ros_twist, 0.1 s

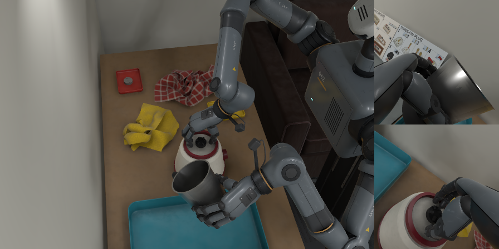R 517 -41 162, 1 -1 -100, 98 -19 1, 49, tips 16 14 124, 26 79 125, 6 79 125, -13 40 66. L 589 244 310, 61 -49 -62, -62 -78 1, 90, tips 16 24 117, 27 -83 125, 6 -82 126, -16 -83 122. Camera 768 745 1241, -16 -62 -77, -97 24 1

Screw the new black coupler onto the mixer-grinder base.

right_twist: {linear: {x: 0.002, y: -0.004, z: -0.001}, angular: {x: -0.03, y: 0.01, z: 1.67}}
right_gripper: {position: 0.049}
right_thumb: {thumb_x: 0.000, thumb_y: 0.000, thumb_z: 0.000}
right_index: {index_x: 0.000, index_y: 0.000, index_z: 0.000}
right_middle: {middle_x: 0.000, middle_y: 0.000, middle_z: 0.000}
right_ring: {ring_x: 0.000, ring_y: 0.000, ring_z: 0.000}
left_twist: {linear: {x: 0.000, y: 0.000, z: 0.000}, angular: {x: 0.00, y: 0.00, z: 0.00}}
left_gripper: {position: 0.075}
left_thumb: {thumb_x: 0.000, thumb_y: 0.000, thumb_z: 0.000}
left_index: {index_x: 0.000, index_y: 0.000, index_z: 0.000}
left_middle: {middle_x: 0.000, middle_y: 0.000, middle_z: 0.000}
left_ring: {ring_x: 0.000, ring_y: 0.000, ring_z: 0.000}
